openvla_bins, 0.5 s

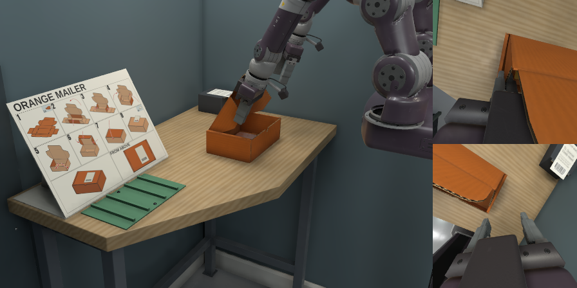R 217 -233 1518, -28 82 50, -16 -55 82, 67. L 72 -77 1349, -32 79 53, 47 -35 81, 6. Base. Camera 582, 1 -92 -39

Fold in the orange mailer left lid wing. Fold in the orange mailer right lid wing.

117 110 113 141 52 67 242 128 128 128 128 128 128 0 128 128 128
